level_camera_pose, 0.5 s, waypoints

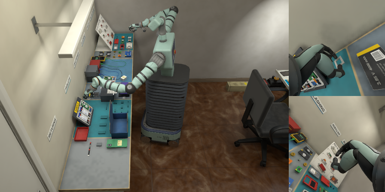R -144 1179 2369, -54 83 15, -84 -55 -1, 0, tips 15 30 90, 15 49 92, 6 37 63. L -487 1414 1562, 0 100 0, 94 0 33, 14, tips 14 -20 91, 15 -56 92, 6 -37 53. Base. Camera 1450, 0 66 75, 100 0 0
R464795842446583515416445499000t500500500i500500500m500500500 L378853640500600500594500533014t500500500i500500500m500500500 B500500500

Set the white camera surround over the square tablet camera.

Ri501501499 L390836666502600501597499475000t500496498i501505498
